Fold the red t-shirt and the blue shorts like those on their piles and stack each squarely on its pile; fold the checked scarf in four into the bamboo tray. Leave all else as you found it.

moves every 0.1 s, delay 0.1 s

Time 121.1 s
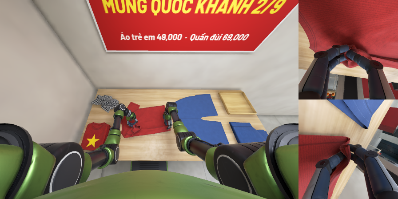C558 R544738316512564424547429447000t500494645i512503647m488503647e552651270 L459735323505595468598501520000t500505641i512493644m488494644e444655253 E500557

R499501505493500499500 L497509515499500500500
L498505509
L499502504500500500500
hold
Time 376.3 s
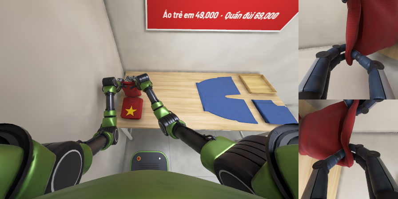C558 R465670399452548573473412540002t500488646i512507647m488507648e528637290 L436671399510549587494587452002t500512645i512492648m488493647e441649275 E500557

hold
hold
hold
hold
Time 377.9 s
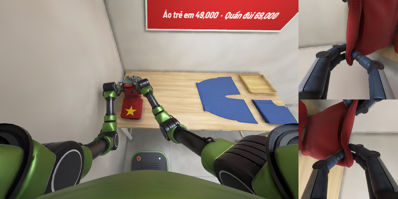C558 R465677393451547574475412539002t500488646i512507647m488507648e530641283 L436677393510547588494588453002t500512645i512492648m488492647e441652268 E500557

R502501467 L502501467501500500500
R502502467502500500500 L501502467
R501503468502500500500 L501503468502500500500
R501505468502500501500 L501505468
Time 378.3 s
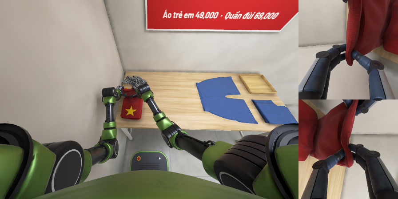C558 R466677384451545574475411538002t500488646i512507647m488507648e533646275 L436677383510546588494589455002t500512645i512492648m488492647e442654258 E500557

R502507469 L502507469502500499500
R502509469502500501500 L502509469502500499500
R502511470502500501500 L502511470502500500500
R502513471502500502500 L502512471503500500500
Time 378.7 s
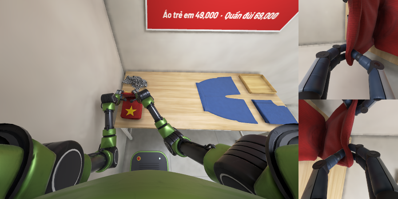C558 R466680374451544575476410537002t500488646i512507647m488507648e537650267 L436680374511544589495590456002t500512645i512492648m488492647e443656248 E500557

R502514472502500502500 L502513472503500500500
R502516473503500502500 L502515473503500500500
R501516475503500502500 L501517474503500500500
R502517477503500502500 L501517476503500500500
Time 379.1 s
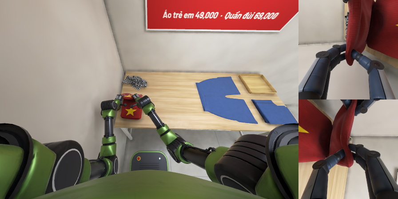C558 R466684365450541576478409534002t500488646i512507647m488507648e541653259 L437684365511541590495591459002t500512645i512492648m488492647e445657237 E500557

R501516479 L501517479503500499500
R501514483502500501500 L501514484
R501510488502500501500 L501511488502500500500
R501507492
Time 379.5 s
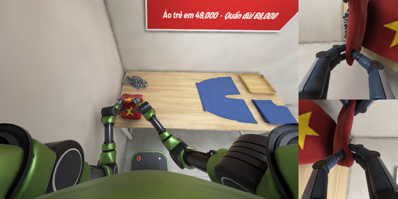C558 R467689359449538577479408532002t500488646i512507647m488507648e544655254 L437689359511539592496592462002t500512645i512492648m488492647e446656229 E500557

L501503496
hold
L501500498
hold
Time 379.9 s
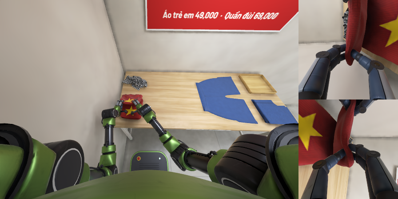C558 R467691357449537578480407531002t500488646i512507647m488507648e545655252 L437691357511538592495593463002t500512645i512492648m488492647e446656227 E500557

hold
hold
R501499499
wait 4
R501501496 L501501496
R501504492 L501504493501500500500
R501508487501500501500 L501508487502500499500
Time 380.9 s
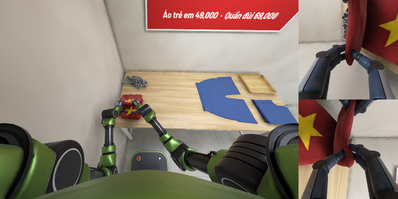C558 R467691357449537578480407531002t500488646i512507647m488507648e545655252 L437692357511538592495593463002t500512645i512492648m488492647e447656227 E500557

R501512483502500501500 L501511483503500499500
R501516480503500502500 L501515479503500499500
R501519477503500502500 L501518477504500500500
R501522476503500502500 L501521476504500500500
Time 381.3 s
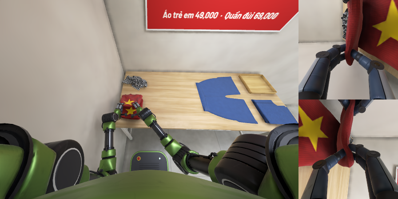C558 R467695352449535579481406529002t500488646i512507647m488507648e547656248 L438695352511535593496594465002t500512645i512492648m488492647e448655222 E500557

R502523477503500502500 L501523476504500500500
R502524478503500502500 L501524477504500499500
R501524478503500502500 L501524479504500499500
R501526479503500502500 L501525479504500499500
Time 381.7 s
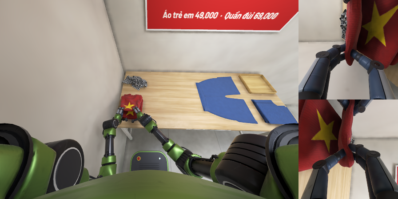C558 R467703345448531580483405526002t500488646i512507647m488507648e551656244 L438703345511531594497595469002t500512645i512492648m488492647e449654215 E500557

R501526480503499503500 L501526480504500500500
R501525482503499503500 L501526482504500500500
R501523485503500502500 L500523485504500500500
R500519488503500502500 L500519488
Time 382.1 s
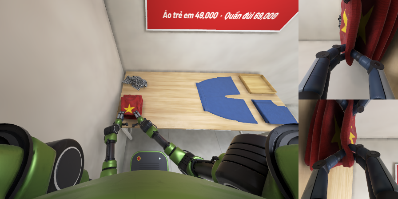C558 R467711340447527580486404523002t500488645i512507647m488507648e554657241 L438711339512526596497596474002t500511645i512492648m488492647e451652211 E500557

R500514491 L500514491502500500500
R501511494 L501510494
L501508497
hold
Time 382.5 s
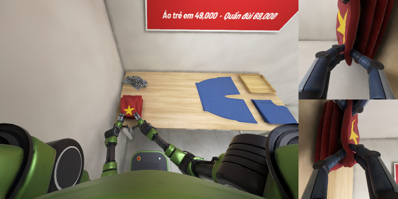C558 R467714338447524581487403520002t500489645i512508648m488508648e554657241 L438714338511524596497597477002t500511644i512491648m488492647e452652211 E500557

hold
hold
hold
hold
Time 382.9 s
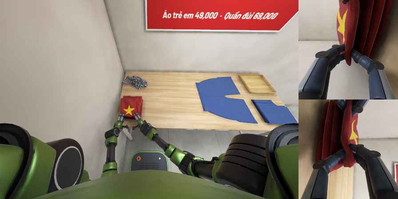C558 R467715337447524581487403520002t500489645i512508648m488508648e554657241 L438715337511524596497597477002t500511645i512491648m488492647e452652210 E500557

hold
hold
hold
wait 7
R502500501499500498500 L501498501497500500500
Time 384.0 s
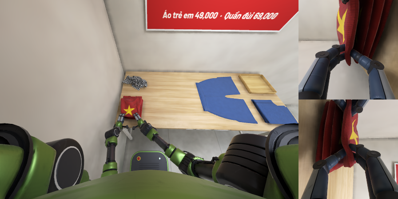C558 R467715337447524581487403520002t500489645i512508648m488508648e554657241 L438715337511524596497597477002t500511645i512491648m488492647e452652210 E500557

R503497502497500497500t500531481 L501495502495500500500t500470482i500529484m500526486
R503495502496500497500t500524486i500480489m500479488 L501492502495500500500t500477488i500522489m500519491
R502493501t500511495i500493495m500492495 L501492501495500501500t500491496i500508495m500505496
R501492500498500499500t500492500i500511499m500511498 L501491500t500509500i500490498m500488499
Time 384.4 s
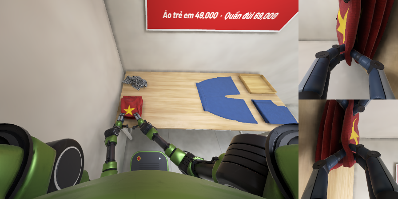C558 R468714337447528580485404523003t500488645i512508647m488508648e554657240 L438714337511528595497596472003t500511645i512491648m488492647e452652210 E500557

R500492499499500499500t500489500i500514499m500514498 L501492499t500512501i500488499m500487500
Rt500487500i500514499m500514498 Lt500513501i500487499m500486500
Rt500492500i500509500m500509500 Lt500508501i500492500m500492501
Rt500497500i500502500m500503500 Li500497500m500498500
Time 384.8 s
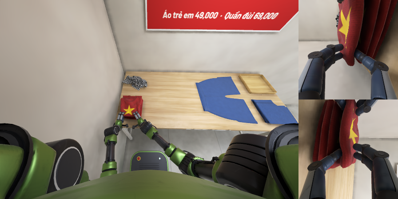C558 R468712338448529580484404524025t500478645i512521646m488521646e554657240 L438712337511530595497595470024t500521645i512479647m488479646e451652210 E500557

Rm500499501 L500500499t500505501i500501500
Rt500499501 Li500501500
Lm500501500
hold
Rt500500501
hold
R500500500
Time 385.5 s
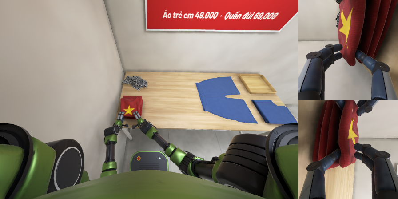C558 R468712337448530580484404525027t500477646i512521646m488521647e554657240 L438712337511530595497595470027t500523645i512479646m488479647e451652210 E500557

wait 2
Lt500503501
R500499499t500500499 L500500498
R500498497 L500499496
R500497495 L500498495
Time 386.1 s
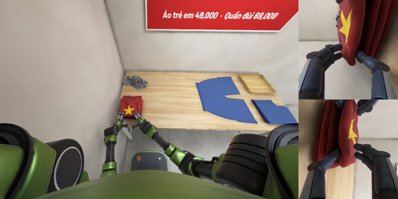C558 R468712338448530580484404525027t500478646i512521646m488521647e554657240 L438712337511530595497595470027t500523645i512479646m488479647e451652209 E500557

R500496493 L500497494t500502501
R500496494 L501497494
hold
R500498498 Lt500498499
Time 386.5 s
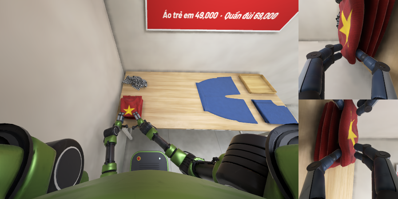C558 R468711336448530580483405525027t500478645i512521646m488521647e555657239 L438711335511530595497595470029t500525646i512479646m488479647e452651208 E500557

Lt500497499
hold
hold
hold
B496500500
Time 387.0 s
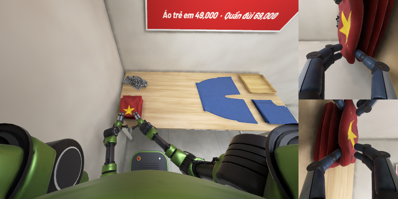C558 R468711336448530580484404525027t500478645i512521646m488521647e556657239 L438711335511530595497595470027t500523646i512479646m488479647e452651207 E500557

B484500500
B467500500
B455500500
B450500501
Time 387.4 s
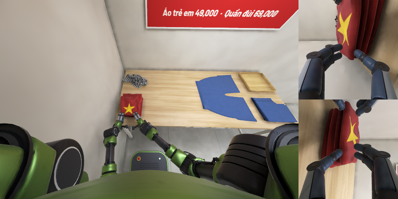C559 R468711333448530580484405525026t500478645i512521646m488521647e556656238 L438711333511531595497595470027t500522646i512479646m488479647e452651206 E500557

B453501501
B464501500
B481500500
hold
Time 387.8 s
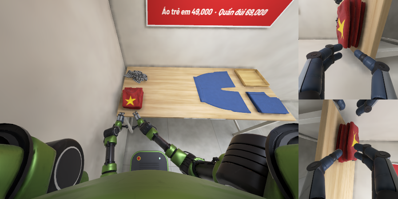C557 R468710338448529580484404524026t500478645i512521646m488521647e556657245 L438710337511529595497596471027t500522646i512479646m488479647e452651213 E500557

hold
hold
hold
hold
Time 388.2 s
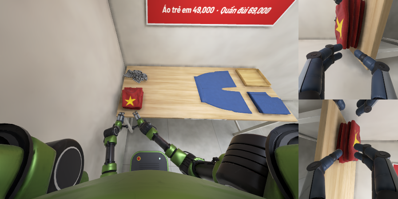C558 R468711335448530580484405525026t500478645i512521646m488521647e555657237 L438711334511530595497595470027t500522646i512479646m488479647e452651205 E500557

hold
hold
hold
hold
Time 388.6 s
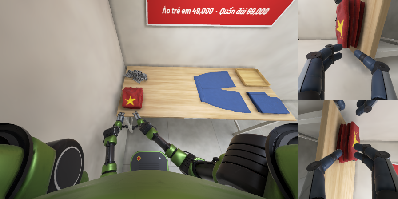C558 R468711336448529580484404524026t500478645i512521646m488521647e556657240 L438711336511530595497596471027t500522646i512479646m488479647e452651208 E500557

hold
L500499499
hold
hold
